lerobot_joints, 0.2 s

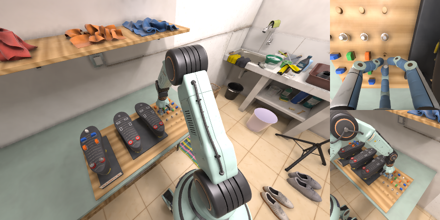R joints 17 37 97 4 39 -80, 490 -157 63, 1 0 -100, 50 87 0, 10, tips 0 -12 146, 12 7 146, -12 7 146. Torso joints 285. Base. Camera 35 163 714, 53 -40 -75, -60 -80 0
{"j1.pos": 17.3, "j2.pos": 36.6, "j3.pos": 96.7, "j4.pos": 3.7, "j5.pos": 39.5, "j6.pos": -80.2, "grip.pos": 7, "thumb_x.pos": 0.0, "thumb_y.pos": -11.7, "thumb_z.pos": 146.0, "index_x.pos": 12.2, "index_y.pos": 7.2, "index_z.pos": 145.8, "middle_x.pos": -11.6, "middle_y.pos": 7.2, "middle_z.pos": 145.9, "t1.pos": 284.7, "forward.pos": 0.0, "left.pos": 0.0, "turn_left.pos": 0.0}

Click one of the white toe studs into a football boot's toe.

{"j1.pos": 16.8, "j2.pos": 32.3, "j3.pos": 95.9, "j4.pos": 3.5, "j5.pos": 45.1, "j6.pos": -79.4, "grip.pos": 0, "thumb_x.pos": 0.0, "thumb_y.pos": -0.5, "thumb_z.pos": 140.4, "index_x.pos": -2.0, "index_y.pos": -0.9, "index_z.pos": 138.0, "middle_x.pos": 2.7, "middle_y.pos": -1.9, "middle_z.pos": 137.3, "t1.pos": 284.8, "forward.pos": -0.2, "left.pos": -0.2, "turn_left.pos": 0.0}
